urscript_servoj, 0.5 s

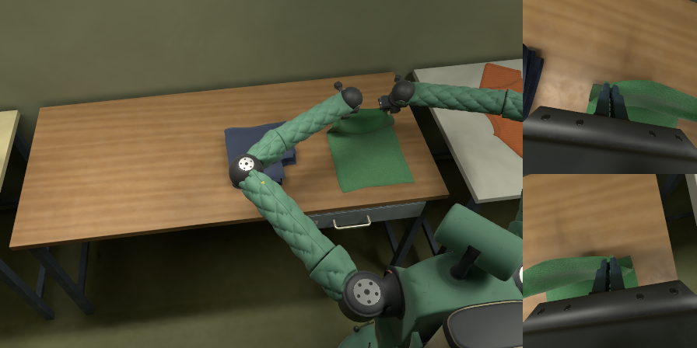R joints 116 32 -113 97 -96 66 -112, 899 -89 260, 48 0 -88, 1 -100 0, 4. L joints 101 37 -93 98 -106 79 -116, 897 113 259, 48 0 -88, 1 -100 0, 4. Torso joints 458. Base. Camera -417 586 1656, 60 -6 -80, -13 -99 -2
servoj([2.0253, 0.5501, -1.9774, 1.7015, -1.6819, 1.1440, -1.9633]) # right
rq_move(246) # right
servoj([1.7671, 0.6377, -1.6247, 1.7178, -1.8581, 1.3741, -2.0183]) # left
rq_move(245) # left
set_torso([0.458])
set_base([0.000, 0.000, 0.0000])

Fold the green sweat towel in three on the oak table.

servoj([2.0423, 0.5869, -2.0109, 1.8417, -1.8989, 1.1001, -1.7783]) # right
rq_move(251) # right
servoj([1.7720, 0.6833, -1.6587, 1.8511, -2.0239, 1.3248, -1.8928]) # left
rq_move(252) # left
set_base([0.000, 0.000, -0.0003])
